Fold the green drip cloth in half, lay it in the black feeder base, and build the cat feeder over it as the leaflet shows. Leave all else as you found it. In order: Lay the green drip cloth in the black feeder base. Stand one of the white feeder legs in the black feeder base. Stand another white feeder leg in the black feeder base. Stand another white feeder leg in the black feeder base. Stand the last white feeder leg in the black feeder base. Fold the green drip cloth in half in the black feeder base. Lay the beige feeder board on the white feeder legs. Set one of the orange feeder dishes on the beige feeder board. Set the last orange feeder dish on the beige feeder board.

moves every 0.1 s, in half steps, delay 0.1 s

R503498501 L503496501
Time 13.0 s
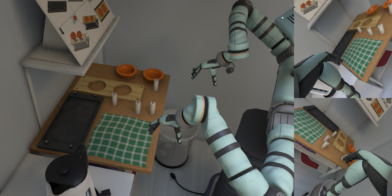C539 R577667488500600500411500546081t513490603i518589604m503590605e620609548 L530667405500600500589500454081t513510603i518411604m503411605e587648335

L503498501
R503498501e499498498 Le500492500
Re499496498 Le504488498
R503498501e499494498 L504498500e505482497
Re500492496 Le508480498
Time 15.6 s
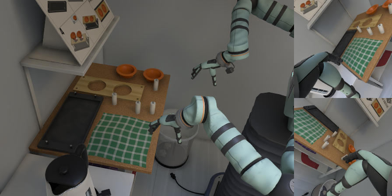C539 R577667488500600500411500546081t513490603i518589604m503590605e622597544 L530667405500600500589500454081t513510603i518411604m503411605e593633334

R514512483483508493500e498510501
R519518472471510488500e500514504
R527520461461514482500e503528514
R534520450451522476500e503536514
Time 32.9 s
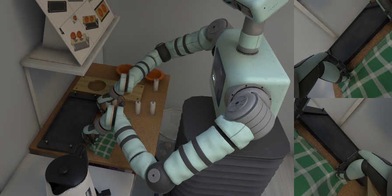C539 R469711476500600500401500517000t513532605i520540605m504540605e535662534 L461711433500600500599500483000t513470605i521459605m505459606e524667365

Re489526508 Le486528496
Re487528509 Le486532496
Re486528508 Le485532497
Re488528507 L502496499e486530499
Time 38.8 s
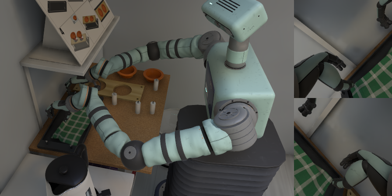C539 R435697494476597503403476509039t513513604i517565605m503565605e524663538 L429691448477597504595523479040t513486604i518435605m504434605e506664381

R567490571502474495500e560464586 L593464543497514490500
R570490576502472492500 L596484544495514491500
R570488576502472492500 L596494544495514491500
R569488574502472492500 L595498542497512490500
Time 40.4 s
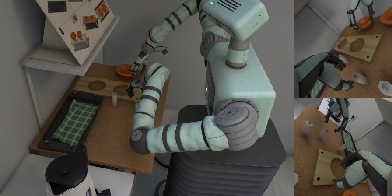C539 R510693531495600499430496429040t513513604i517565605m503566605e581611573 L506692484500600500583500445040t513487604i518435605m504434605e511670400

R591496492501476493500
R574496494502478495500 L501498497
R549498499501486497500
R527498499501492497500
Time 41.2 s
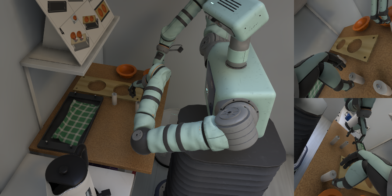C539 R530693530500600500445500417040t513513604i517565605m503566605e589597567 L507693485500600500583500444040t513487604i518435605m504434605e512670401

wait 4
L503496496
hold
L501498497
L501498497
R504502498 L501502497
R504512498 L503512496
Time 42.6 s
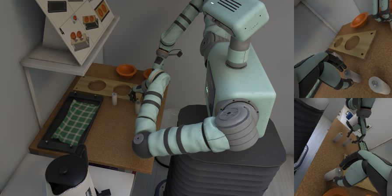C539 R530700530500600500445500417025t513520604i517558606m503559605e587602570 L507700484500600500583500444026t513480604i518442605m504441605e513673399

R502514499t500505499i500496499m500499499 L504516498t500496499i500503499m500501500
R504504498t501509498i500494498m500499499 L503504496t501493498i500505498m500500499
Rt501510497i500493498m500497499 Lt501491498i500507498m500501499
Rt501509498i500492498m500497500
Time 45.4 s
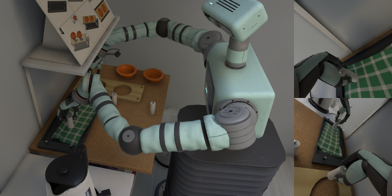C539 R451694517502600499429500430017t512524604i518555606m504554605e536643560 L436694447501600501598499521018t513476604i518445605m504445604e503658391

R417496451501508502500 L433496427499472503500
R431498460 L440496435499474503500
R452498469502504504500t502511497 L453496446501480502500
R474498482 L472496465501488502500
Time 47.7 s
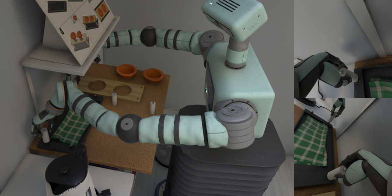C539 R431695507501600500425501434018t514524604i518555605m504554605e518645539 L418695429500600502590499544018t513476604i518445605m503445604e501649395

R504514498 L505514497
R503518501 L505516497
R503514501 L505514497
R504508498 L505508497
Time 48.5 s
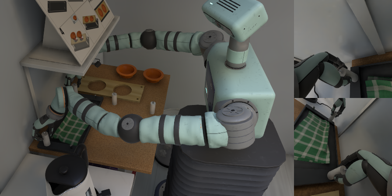C539 R431700507500600501425501434018t514524604i518555605m504554605e518648538 L418700429500600502590499544018t513476604i518445605m504445604e502650397

Rt500509498i500493498
Rt500510498m500498499
Rt500508498i500494498 Lt500493498i500506498m500501500
Rt500502500i499498500m500499500 Lt500497499i500502499
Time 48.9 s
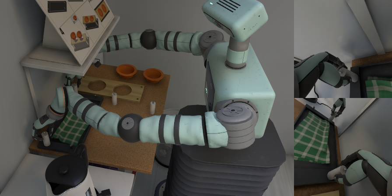C539 R431700507500600501425501434018t513524604i518555605m504554605e518648538 L418700429501600502590499544018t513476604i518445605m503445604e502650397

R504496498t500499500i499500500m500501500 L505496497t500501500i500499500m500499500
Rt500498500i500501500 Lt500501500i500499500
Rt500498500i500502500m500502500 L504494498t500502500i500498500m500498500
R507494492t500497500i500503500m500503500 L504486498t500502500i500497500m500497500
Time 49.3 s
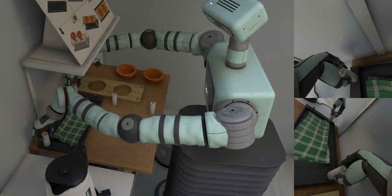C539 R431700507500600501425501434020t513522605i518556606m504555605e518648538 L418700429501600502590498544021t512477604i518444605m503444604e502651397

R513490486t500494500i500506500m500506500 L506476499t501506500i500494500m500494500
R525484475t500492500i500508500m500509500 L507462496t501509500i500492500m500491500
R533480464e509486518 L505452497m500494501
R531482465e507486512 L505460497m500496501
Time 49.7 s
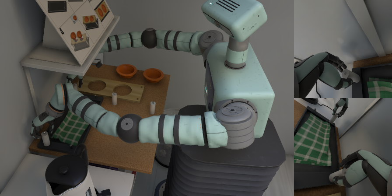C539 R433699504500600501425501434031t513517605i518562606m504561605e520647541 L418695429501600502590498544032t513482604i518438605m503438604e501649395

R525486475e505492509 L510476497500502500500
R522492486500498500500 L528490501500506500500
R525492491500496500500 L547496502500512500500e502530444
R547490495499492498500 L572496502500520500500
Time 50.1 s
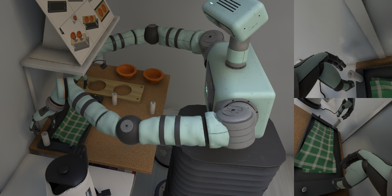C539 R439697499500600501425501433039t513514604i518565606m504565605e522644544 L420690429500600502591499542040t513487604i518435605m503435605e501650392

R573490497499488498500 L596496505500526500500
R592488498498484501500 L608496506500530500500
R604486499498480501500 L608496508500530500500
R606486498499480498500 L607498509501530497500e523530449
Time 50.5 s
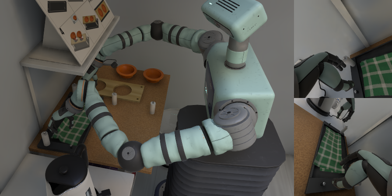C539 R453695498500600501431500427039t513514604i518565606m504565605e530643554 L439690431499600502597500524040t513487604i518435605m503435605e504660375

R601488498499482498500 L606500507500530496500
R583490498499484498500 L606500507499530498500
R562492496499488498500 L605500509499530498500
R537494496499492498500 L606500520499532498500
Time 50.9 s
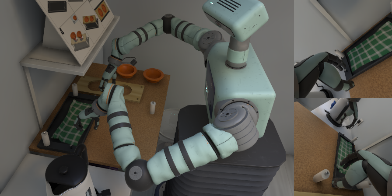C539 R474693498499600500442500419039t513513604i518565606m504565605e542639564 L462690433499600502600501502040t513487604i518435605m503435605e510667364

R515496499 L605500530499534498500
L599500545499534498500
L593502559499534498500
L583502571499534498500
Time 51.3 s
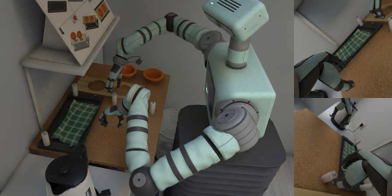C539 R479692498500600500444500417039t513513604i518565606m504565605e545638566 L484690440499600501597501477040t513487604i518435605m503435605e513671363

L576500577499532498500
L572500579499530498500
L569500579501530497500
L568500577502530499500
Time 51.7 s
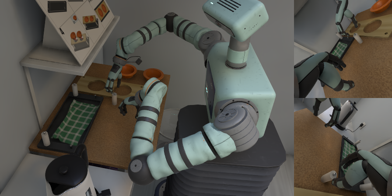C539 R479692498500600500445500417039t513513604i518565606m504565605e545638566 L501691457500600500589500454040t513487604i518435605m503435605e511673376

L567502575500530500500
L567502575500530500500
L567500573502528499500
L555498561502524499500
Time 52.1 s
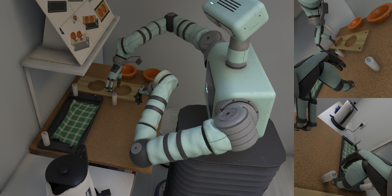C539 R479692498500600500445500417039t513513604i518565606m504565605e545638566 L516692474500600499576499435040t513487604i518435605m503435605e512673392

L542498545502518499500
L524498523502510499500
hold
hold
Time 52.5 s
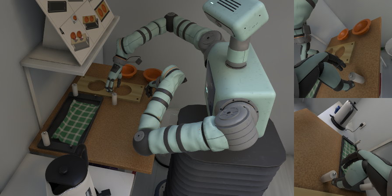C539 R479692498500600500445500417039t513513604i518565606m504565605e545638566 L525692485500600499566499425040t513487604i518435605m503435605e514673402

hold
hold
hold
hold
L499498498
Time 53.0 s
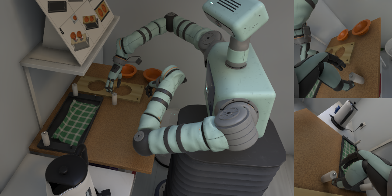C539 R479692498500600500445500417039t513513604i518565606m504565605e545638566 L525692485501600500566500425040t513487604i518435605m503435605e514673402

hold
hold
hold
R502508499 L502506499
R502520499t500504500i500496500m500498501 L501520497t500497500i500503500m500503500
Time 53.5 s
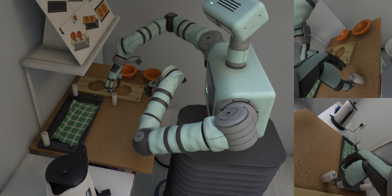C539 R479692498500600500445500417039t513513604i518565606m504565605e545638566 L524692485501600500566500425040t513487604i518435605m503435605e514673402

R502534499t500510500i500491500m500492501 L501536497t500491500i500508500m500509500
R502544499t500513500i500487500m500488500 L503546496t500488500i500512500m500512500
R502538499i500493500m500489500 L503538496t500489500i500511500m500511500
R502524499t500504500i500494500 L501524497t500497500i500505500m500506500
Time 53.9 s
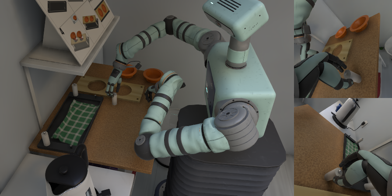C539 R479700498500600500445500417024t513521605i518558606m504559606e544642565 L524700485501600500566499425026t513480604i518442605m503442606e516676399

R502510499t500501499i500496499m500500499 Lm500501500
Rt500505498i500493498m500500499 L504502498t500496499i499503499m500501499
Rt501510497i499492497m500499499 Lt501491497i499506498
Rm500498499 Lt501489497i499507498m500502499
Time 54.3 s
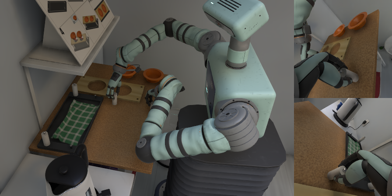C539 R479704498500600500445500417019t513523605i518554606m504555605e544644565 L524704485501600500566500425020t513478605i518445606m503446606e517678398

Rt501511497i499492498m500497499 Li500507498
Lt501490498i500508498m500504499
hold
Ri500491497
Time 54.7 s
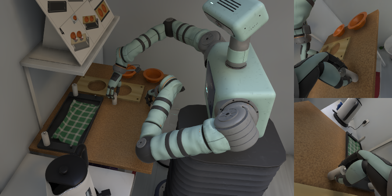C539 R479704499500600500445500417018t513524604i518554606m503554605e544644565 L524704485501600500566500425018t513476604i518446605m503447605e517678398

hold
hold
R501498497
hold
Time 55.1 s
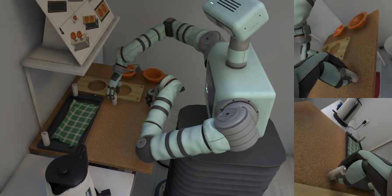C539 R479704499500600500445500417018t513524604i518554605m503554605e544644565 L524704485501600500566500425018t513477604i518446605m503447605e517678398

R501496497
hold
hold
R499478498500502500500 L497474495
R493460499500504500500 L493448490501494502500
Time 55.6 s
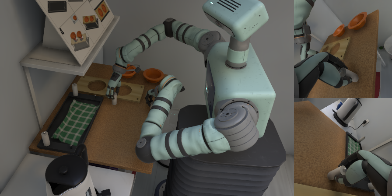C539 R479704498500600500444500417018t513524604i518554605m503554605e544644565 L524703485501600500566499425018t513477604i518446606m503447605e517678398

R476454502500508500500e486476496 L474428477501484502500
R458456507500514500500e476478490 L453420464500474500500e472464495
R433470511500522500500 L435442451500468500500e458446473
R415488511500526500500 L424468443500464500500e463454456
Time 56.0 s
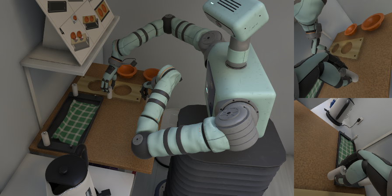C539 R471695500500600499437500422018t513524604i518554605m503554605e542639564 L517689479500600500576500435018t513477604i518446606m503447605e513672398

R424496511500524500500t502511498m500497499 L419486439500462500500
R444496510501520502500 L419494437498464501500
R471494504501512502500 L421496438498464501500
R493496499 L421496438500464500500
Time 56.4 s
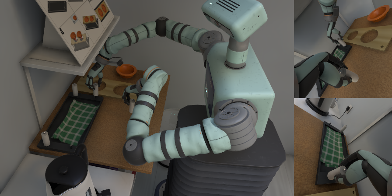C539 R456694503501600499425500433017t513524605i518554605m503554605e534641558 L498686466501600500591500459018t513477604i518446606m503447605e507666387

L419498437500464500500
R502498499501500502500 L419498437498464501500
L419496437499464503500
L419496437499464503500
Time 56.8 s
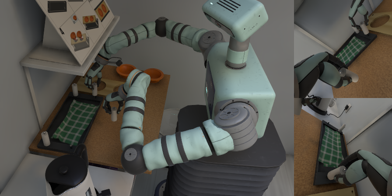C539 R455694503500600499425500434017t513524605i518554605m503553605e533641558 L480686452501600500599499486018t513477604i518446606m503447605e506664377

L419496437500464500500
L419498439500464500500
L423504441499464503500
L427512444499464503500e503508501
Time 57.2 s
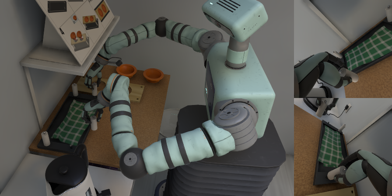C539 R455694503500600499425500434017t513524605i518554605m503553605e533641558 L461687438501600501599499514018t513477604i518446606m503447605e505661372

L429524445501464502500e505512509
L433530447501466502500
L450524461498474501500
L469514476498482501500
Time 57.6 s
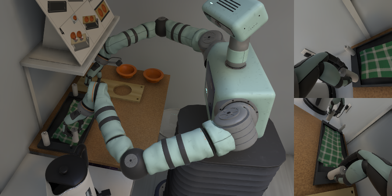C539 R455694503500600499425500434017t513524605i518554605m503553605e533641558 L445692427501600501592499539018t513477604i518446606m503447605e506662372

L487504489
hold
Rt503511497i499492498
L504496498501500502500
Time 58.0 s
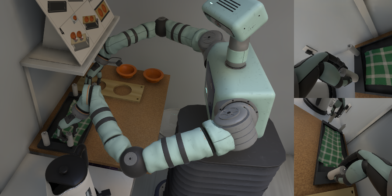C539 R455694503500600499425500434017t513524605i518554605m503553605e533641558 L442694425501600500590499544018t513477604i518446606m503447605e505661373

hold
hold
R503498496501500497500
R503500496504500495500 L504500500
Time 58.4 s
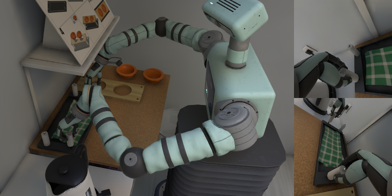C539 R455694503500600500425500434017t515524605i518555606m503553605e533641558 L442694425500600501590500544018t513477604i518446606m503447605e505661373

R503506496504500495500t500511497i499491497 L504506498503500501500
R504512498 L502512499
R504516498 L502516499
R502518499 L504518498
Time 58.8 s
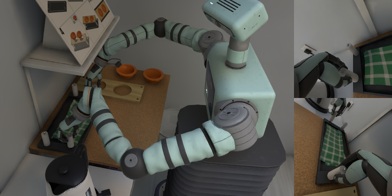C539 R455697502503600502425503434017t514524605i517555606m503553605e532641557 L442696425500600502590499544018t513477604i518446606m503447605e506662373

R502514499 L504514498
R501508497 L502510499
hold
R504498498
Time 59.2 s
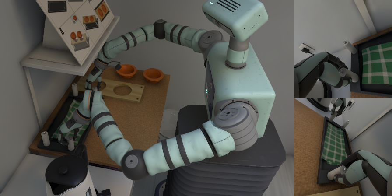C539 R455700502503600501425503434017t514524605i517554605m503553605e532643556 L442700425500600502590499544018t513477604i518446606m503447605e507664373

hold
Rt500511497
Rt500508498i500494499m500499500 Lt500492498i499506498m501502499
Rt500503500i500498500 L504496498t500497500i500502500m500501500
R502496499t500499500i500501500m500501500 Lt500501500i500499500m500499500
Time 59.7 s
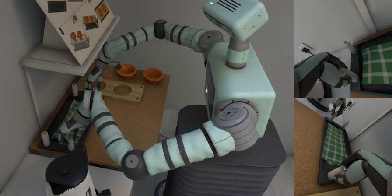C539 R455700502503600501425503434018t514524605i517554605m503553605e532643556 L442700425500600502590499544018t513477604i518446605m503447605e507664373

Rt500499500m500501500 Lt500501500i500499500m500499500
R504496498t500498500i500502500m500502500 L503496496t500502500i500498500m500498500
R507494492t500498500i500502500m500503500 L506494490t500502500i500498500m500497500
R515490485t500495500i500506500m500506500 L511490483t500505500i500494500m500493500
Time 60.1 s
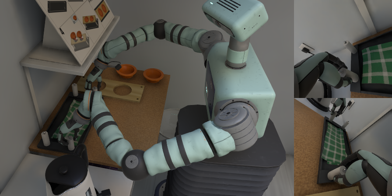C539 R455700502503600501425503434021t513522605i518556606m503555605e532643556 L442700425500600502590499544021t513479605i518444606m503446606e507664373

R524484473t500492500i500509500m500510500 L517486468t500509500i500491500m500489500
R532482462 L523484458t500507500m500491500
R529482466 L522484461
R523486476t499500499i500499499m501500500 L516488471
